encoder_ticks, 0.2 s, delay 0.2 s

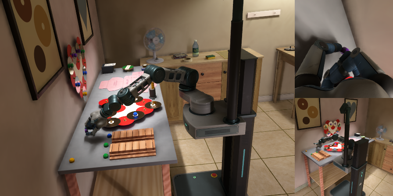R joints 69 -103 64 57 33 19 81, 751 49 44, 72 -15 -68, 17 -91 38, 23, tips 0 -20 157, -23 0 97, 0 22 161, 14 0 130. Torso joints 583. Base. Camera 390 1329 793, -1 -91 -41, -100 5 -9
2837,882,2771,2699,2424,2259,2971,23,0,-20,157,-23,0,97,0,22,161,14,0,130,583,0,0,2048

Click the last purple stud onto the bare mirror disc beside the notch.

2860,851,2806,2663,2437,2251,3295,9,0,-18,157,-23,0,99,0,18,160,18,0,127,583,0,0,2048
